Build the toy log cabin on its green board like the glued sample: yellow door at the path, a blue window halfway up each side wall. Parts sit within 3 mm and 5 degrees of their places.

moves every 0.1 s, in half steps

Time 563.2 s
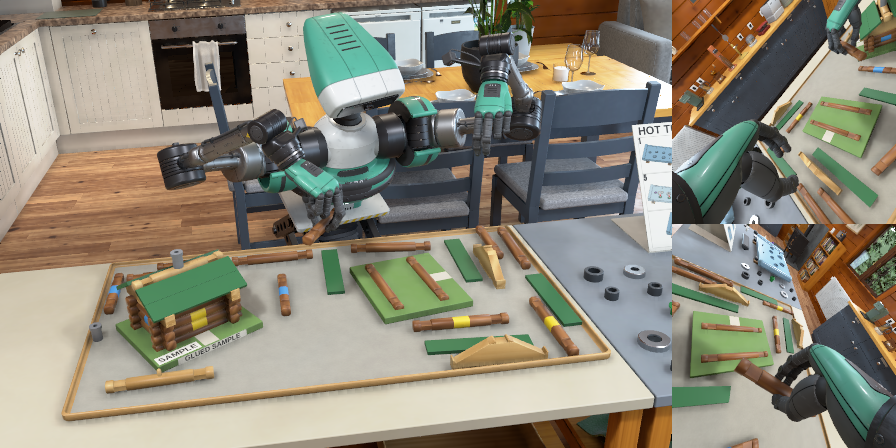C525 R490651578500600499590499456015t515530625i524559625m506560625r490543556l478542551e406638632 L574631621500600501526499596033t515477625i524430626m506429625r490460566l478461560e614638697

R555542545501538498500e494494506 L511560520502540501500t500496499i500503499m500504499r500500499l501500499
R555542545500538500500 L511560520502540501500t500498500i500501500m500501500l501500500
R555544545500536500500 L511562520500540500500t500496499i500502499m500502499e519538532
R555546545500536500500 L511562520500538500500t500500501i500499500m500499500
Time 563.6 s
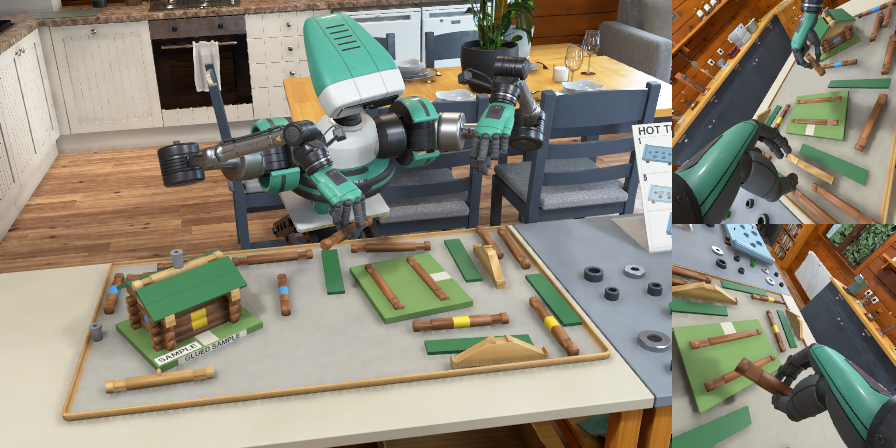C525 R502660587500600499575499434015t515530625i524559625m506560625r490543556l478542551e407637632 L577643626500600501553499585029t515475624i524431625m506431625r490460566l479461560e619647703

R555548545501536498500t503520494i497488496 L511564520502538501500t500501500i500499500
R555548545499538497500 L511564520502540501500
R555550545500538500500 L510564519500540500500
R555552545500538500500e558478475 L510564519500540500500
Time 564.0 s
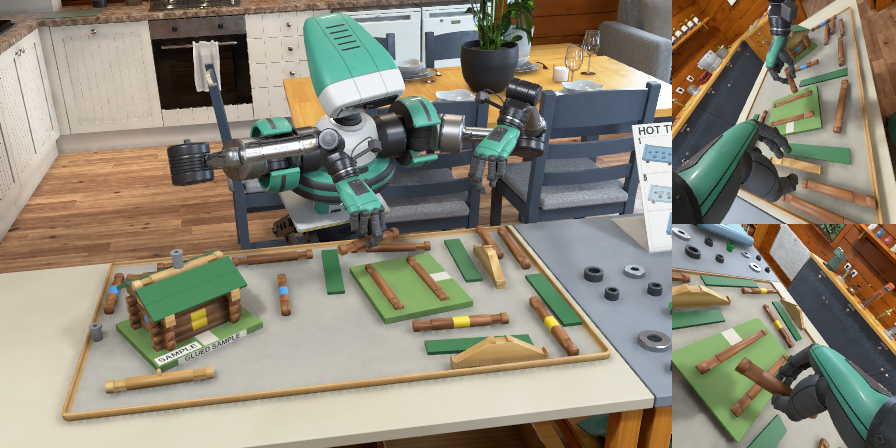C525 R513670597501600499555499416015t515530625i523559626m506559625r490543556l478542551e414635628 L579657630500600501574499567031t515476624i524431625m506431625r490460566l479461560e621655708

R556552543500536500500 L511564520500540500500
R549548539500532500500 L511564520502538501500
R540546534500528500500 L511564520502538501500
R528538523500520500500 L510564519500540500500
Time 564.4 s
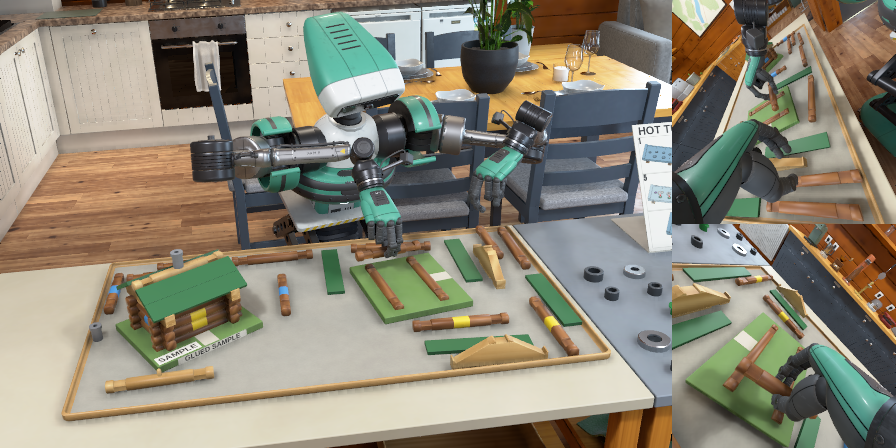C525 R522680604501600500536499407015t515530625i523559626m506559625r490543556l478542551e428632623 L581669633500600501589500547031t515476624i524431625m506431625r490460566l479461560e622661712

R515530513500510500500 L510564519500538500500
R506518506501504498500 L510560519500534500500
L507554516500530500500e500512507
L506544510500520500500
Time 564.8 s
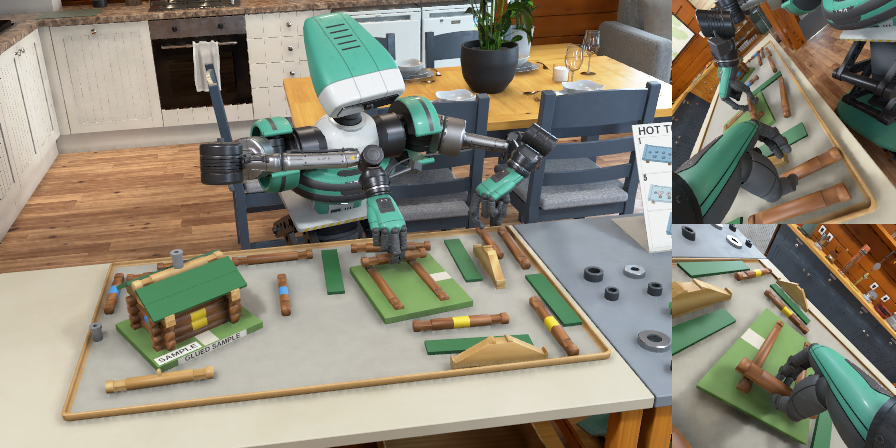C525 R525685607501600500529499404015t515530625i523559626m506559625r490543556l478542551e431633622 L583683638500600501598500519031t515476624i524431625m506431625r490460566l479461560e622665714

L503536506500512500500
L501522503
hold
hold
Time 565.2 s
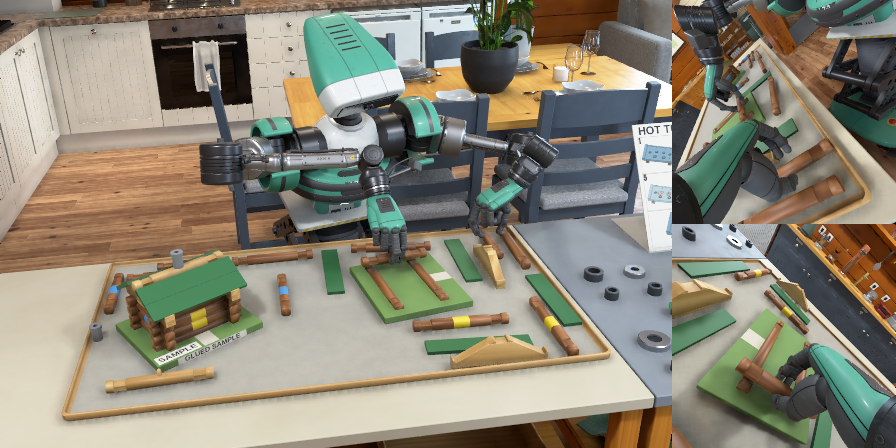C525 R525685607501600500529499404015t515530625i523559626m506559625r490543556l478542551e431633622 L584688638499600501599500514031t515476624i524431625m506431625r490460566l479461560e622667715

hold
hold
R498502496500498500500 L499502497501500498500
R498502492500494500500 L499504495499500497500
R499504495t501520494m500491496 L498512496
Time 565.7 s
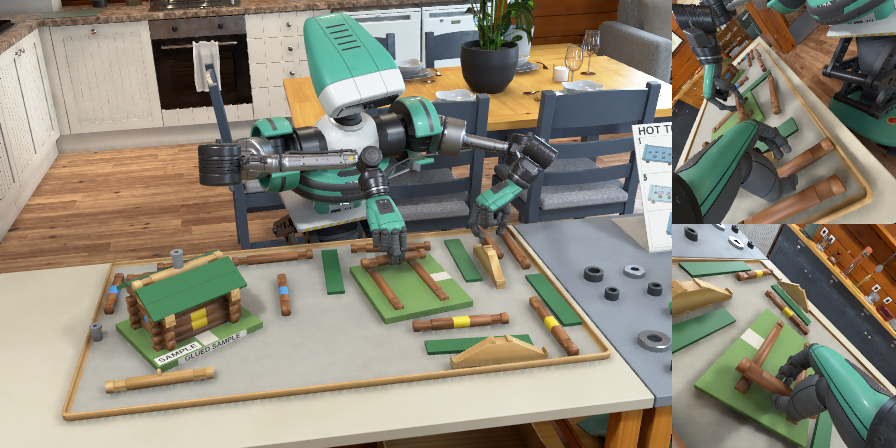C525 R525685605501600500532499405015t515530625i523559626m506559625r490543556l478542551e431634622 L584689638501600501599499514031t515476624i524431625m506431625r490460566l479461560e622667714

R498504499 L498518499
R499508502 L500520500
R500510500 L502520501t500498500i500502500m500502500
R502512501 L499516502t500495500i500504500m500504500
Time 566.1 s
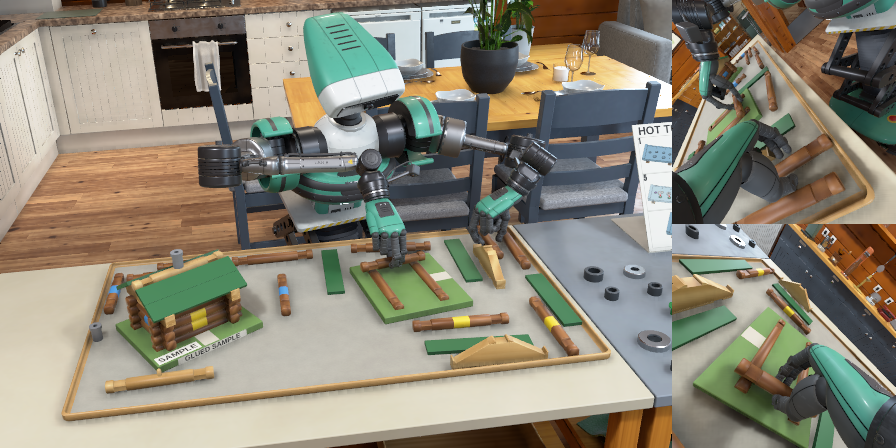C525 R525687605501600500532500405015t514529625i523559626m506559625r490543556l478542551e430634622 L584693638501600501599499514029t515476624i524431625m506432625r490460566l479461560e621668715

R502510501 L499508502i500504500
R499508502 L500502500t500496500i500504500m500504500
R499508502 Lt500496500i500505500m500504500
Lm500504500
